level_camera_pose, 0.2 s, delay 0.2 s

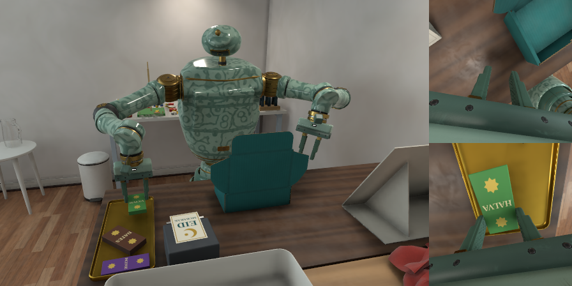R -252 469 787, 0 100 -1, -96 0 -29, 51. L 324 377 918, -23 96 -15, -83 -11 55, 32. Base. Camera 518, 0 34 94, 100 0 0
R437617447500600499404500471051 L581594479477596485417489555032 B500500500

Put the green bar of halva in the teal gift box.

R444611448500600499404500472045
